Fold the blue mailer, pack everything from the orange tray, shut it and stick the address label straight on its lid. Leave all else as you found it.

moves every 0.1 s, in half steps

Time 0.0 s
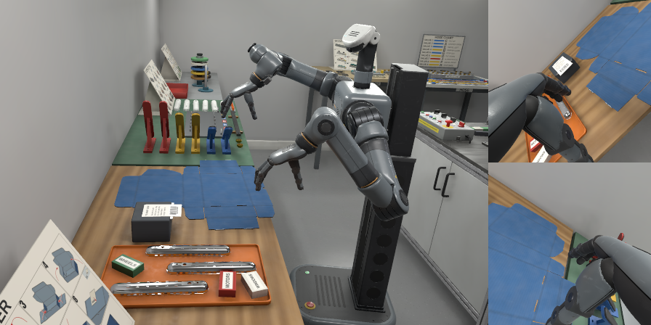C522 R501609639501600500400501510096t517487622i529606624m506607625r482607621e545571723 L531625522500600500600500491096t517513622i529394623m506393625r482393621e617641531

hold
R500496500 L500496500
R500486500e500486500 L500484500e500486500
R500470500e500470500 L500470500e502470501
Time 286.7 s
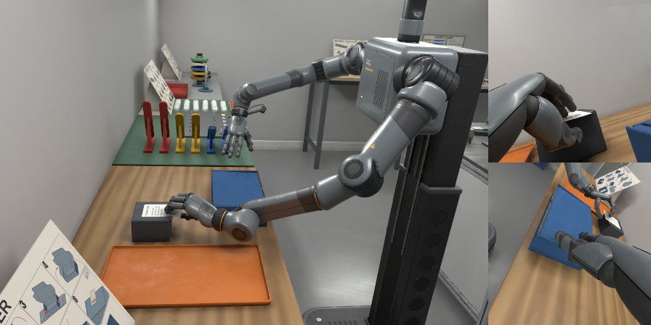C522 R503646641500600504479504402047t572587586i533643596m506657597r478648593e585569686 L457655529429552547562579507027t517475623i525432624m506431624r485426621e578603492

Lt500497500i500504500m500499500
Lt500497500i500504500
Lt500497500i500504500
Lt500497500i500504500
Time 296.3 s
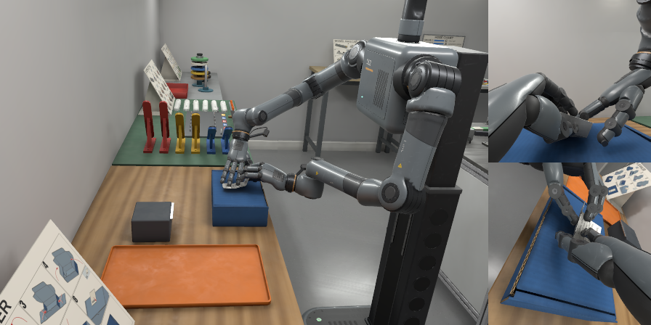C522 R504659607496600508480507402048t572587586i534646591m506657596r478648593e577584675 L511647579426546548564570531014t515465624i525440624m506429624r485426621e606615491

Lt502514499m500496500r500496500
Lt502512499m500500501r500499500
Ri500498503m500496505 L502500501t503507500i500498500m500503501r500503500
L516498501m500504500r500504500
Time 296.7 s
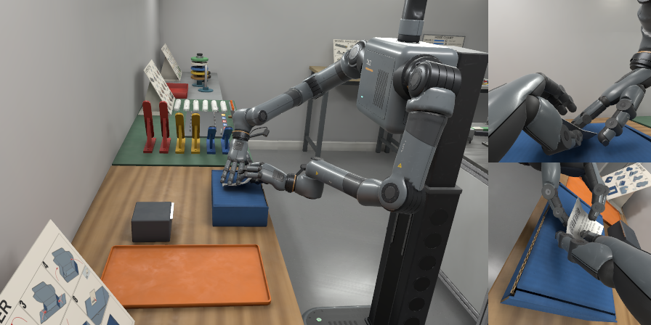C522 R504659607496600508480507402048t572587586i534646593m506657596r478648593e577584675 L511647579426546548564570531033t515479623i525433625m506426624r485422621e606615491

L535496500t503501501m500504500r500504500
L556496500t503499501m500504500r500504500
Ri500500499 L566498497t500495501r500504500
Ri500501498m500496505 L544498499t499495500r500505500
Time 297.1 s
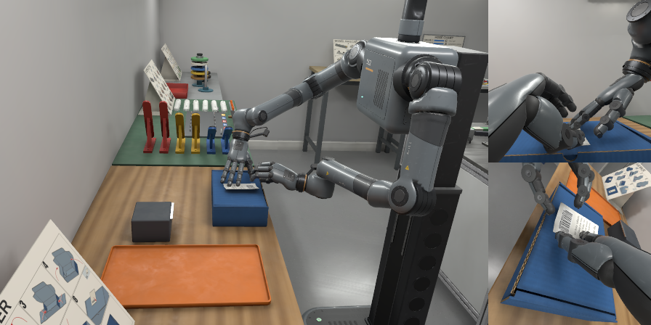C522 R504659607496600508480507402047t572587586i534644595m506657596r478648593e577584675 L522647579426546549564570531031t518479624i525432625m506431625r485428621e613615488

Lt499496500
Ri500503495
Ri501504494
hold
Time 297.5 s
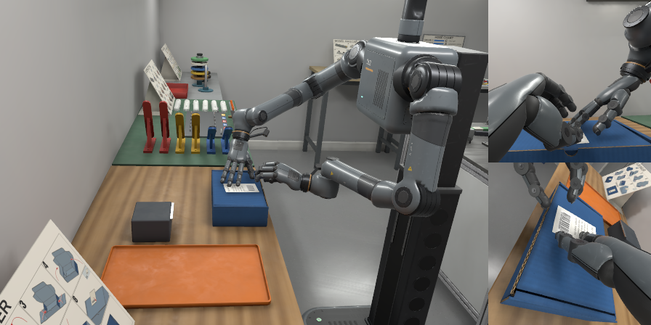C522 R504659607496600508480507402047t572587586i534644595m506657596r478648593e577584675 L523646579426546549564570531027t517475624i525432625m506432625r485431621e614615488

hold
Ri500501498
R499506504m500496506 L507494483500504500500
R495506503 L522486456500510500500
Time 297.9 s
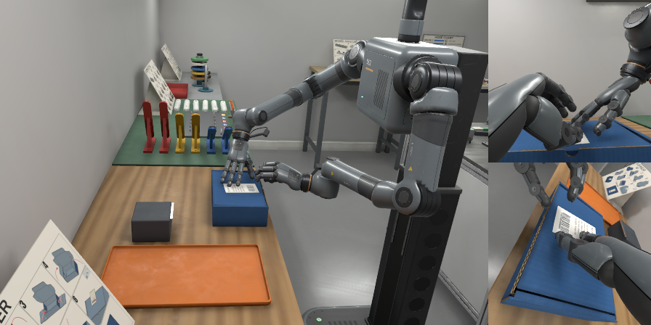C522 R504659607496600508480507402048t572587586i534644595m506657596r478648593e577584675 L524646578426546549564570530027t517475624i525432625m506432625r485431621e615614486

R503506503i500502497 L534478431502516501500e517460411
R521506506i500503496 L540472416502518501500e519442395
R541506508m500495506 L534472408500520500500e517430395
R558506509i500502497 L523474405499520502500e511420401
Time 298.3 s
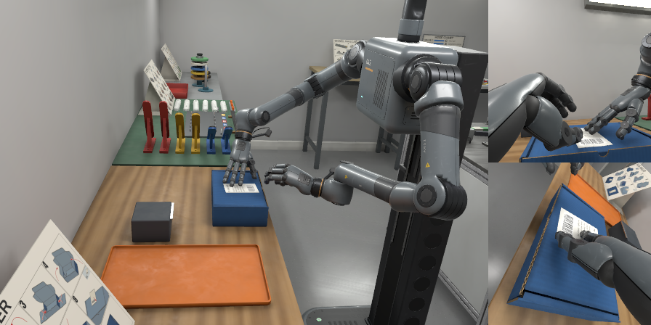C522 R507659607496600508479507402048t572587586i534646592m506657596r478648593e580583677 L532640561433546559568570522027t517475624i525432625m506432625r485431621e619603465

R564506511i500499500 L509474402499520502500
R564506509i500499501 L497474401502520501500
R561506506m500495506 L489478398502520501500
R557506505 L487480398500518500500
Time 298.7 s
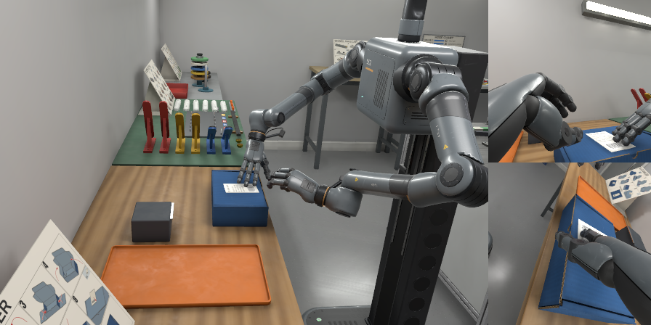C522 R520659608496600508479507402048t572587586i534646592m506656597r478648593e588580682 L533634539443546568570570512027t517475624i525432625m506432625r485431621e619584448

R545506495 L489478398500518500500
R530506478 L489478398500518500500
R510504467 L492484422502514501500
R487504467 L495492463502506501500
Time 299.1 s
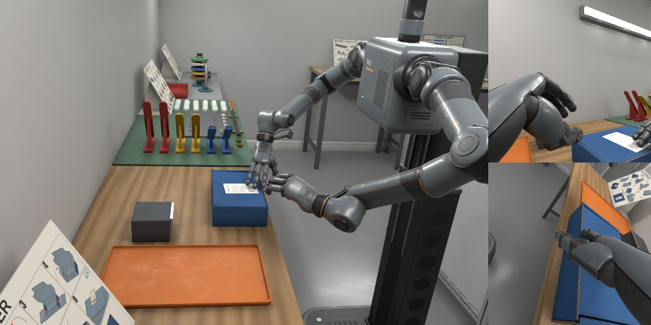C522 R526659605496600508479507402047t572587586i534646592m506656598r478648593e591581682 L531630521451547574571570503027t517475624i525432625m506432625r485431621e619567441

R464506474m500497504
R448506484
R440504492m500497504
R435504495
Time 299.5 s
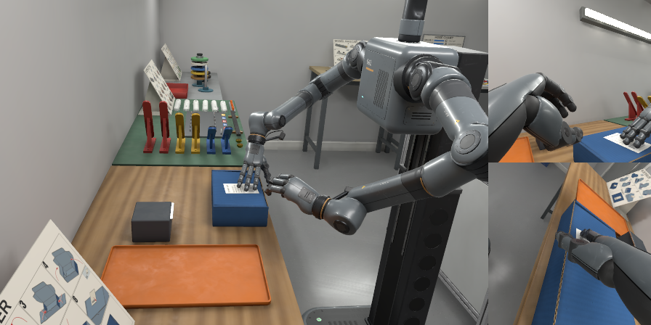C522 R518659600496600508480507402048t572587586i534646592m506657597r478648593e583585677 L531629518452546575571570502027t517475624i525432625m506432625r485431621e619566440

R437504495
R439504496
R454504499
R477504501
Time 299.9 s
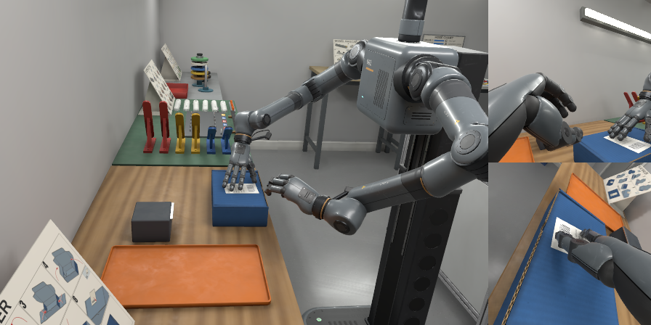C522 R505659598496600508481507402048t572587586i534646592m506657596r478648593e575586671 L531629518452546575571570502027t517475624i525432625m506432625r485431621e619566440

Rm500495506
L500500500
Rm500495507
R498492508 Lt499506500i501494500m500494500r499494500
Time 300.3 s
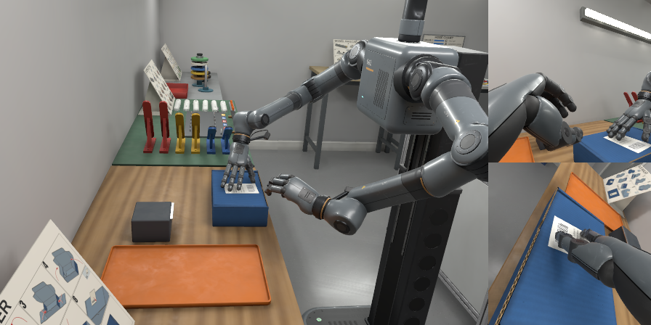C522 R504659598496600508481507402048t572587586i534646592m506657596r478648593e575587671 L531629518452546575571570502027t517475624i525432625m506432625r485431621e619566440

R498470514 Lt499511500i501488500m500488500r499488500
R501450532 Lt500516500i501484500m500484500r499486501
R505438554m500501498 Lt500516500i501484500m500484500r499485500
R509446574m500504495 Lr499489500
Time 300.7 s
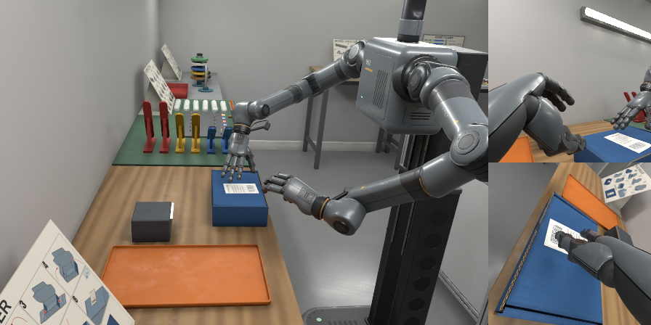C522 R504650605496599509480508402046t572587586i534646592m506652603r478648593e577581677 L531629518452546575571570502059t517491624i527415625m506415625r484416621e619566440

R511462587
R509472593m500504495 Lr500498500
R509476595
R509476595
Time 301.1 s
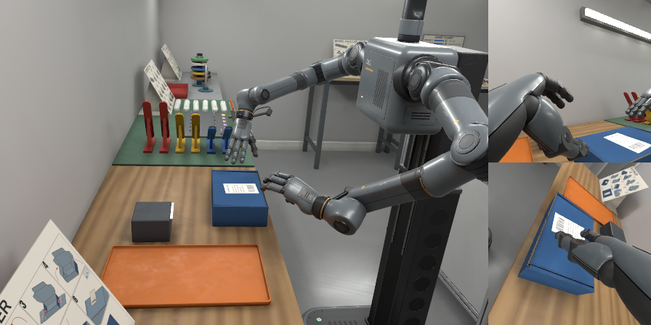C522 R506643622496599509480508402048t572587586i534646592m506656598r478648593e585570685 L531629518452546575571570502069t517496624i527410625m506410625r484410621e619566440

R511474595
R511474593e527446523
R509476593
R509476595
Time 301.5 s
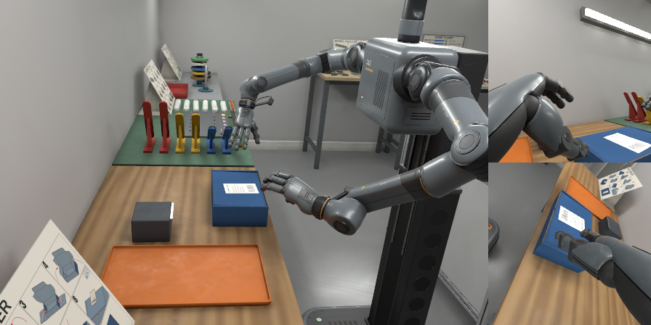C522 R509638642496599509480508402048t572587586i534646592m506657597r478648593e591559690 L531629518452546575571570502070t516496624i528410625m506410625r484410621e619566440

R509476595
R507480573
R504490535
hold
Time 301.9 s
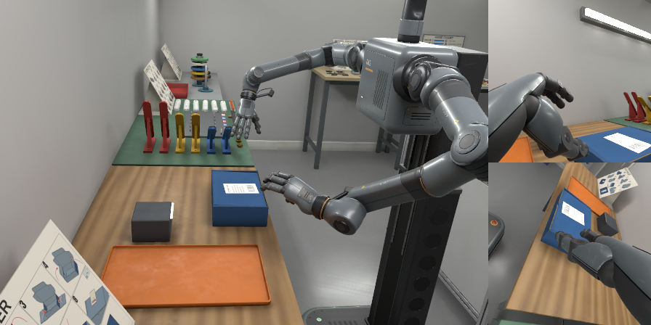C522 R510633659496600509480508402048t572587586i534646592m506657597r478648593e595553692 L531629518452546575571570502070t516496624i528410625m506410625r484410621e619566440

hold
hold
hold
hold
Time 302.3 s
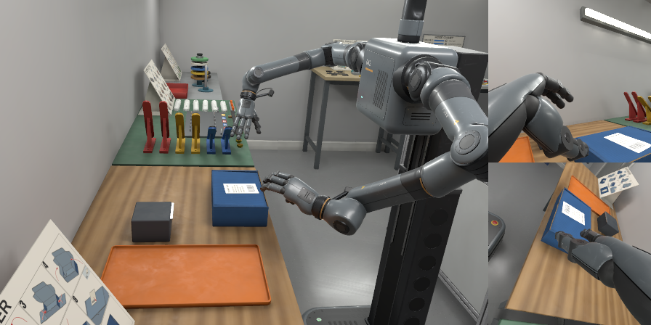C522 R510633659497599510480509402048t572587586i534646592m506657597r478648593e595553692 L531629518452546575571570502070t516496624i528410625m506410625r484410621e619566440

hold
hold
hold
hold
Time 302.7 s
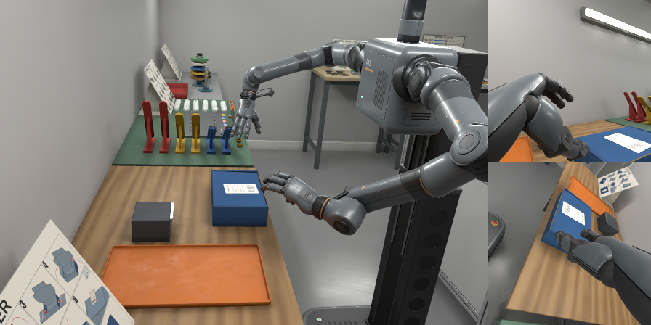C522 R510633659497599510480509402048t572587586i534646592m506657597r478648593e595553692 L531629518452546575571570502070t516496624i528410625m506410625r484410621e619566440

hold
hold
hold
hold
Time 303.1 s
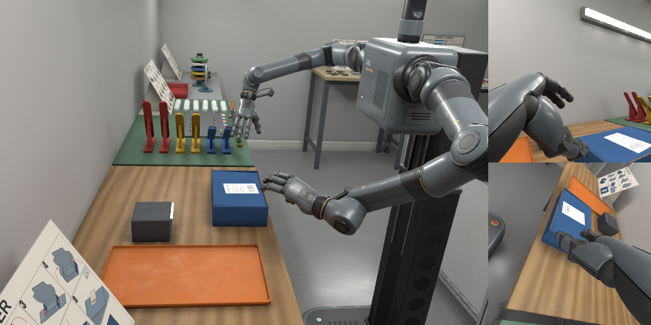C522 R510633659497599510480509402048t572587586i534646592m506657597r478648593e595553692 L531629518452546575571570502070t516496624i528410625m506410625r484410621e619566440

done
